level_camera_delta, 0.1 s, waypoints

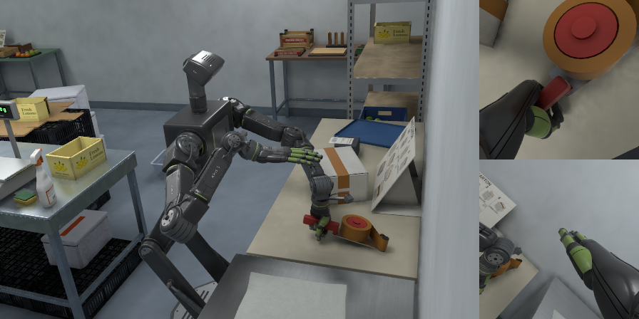R 105 689 1320, 43 90 -1, 90 -43 -4, 29, tips 55 104 74, 27 143 97, 4 153 102, -17 145 97, -40 123 85. L 205 1026 1433, -28 84 -46, -32 -53 -78, 0, tips 8 -50 116, 20 -37 102, 5 -37 71, -9 -32 67, -20 -34 78. Base. Camera 1845, -4 42 90, 100 9 0

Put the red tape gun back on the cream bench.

R500501499500500500500t500500500i500500500m500500500r500499500l500500500 L499505501501500501500t501490496i500502499m500500498r500500495l502499498 B500500500
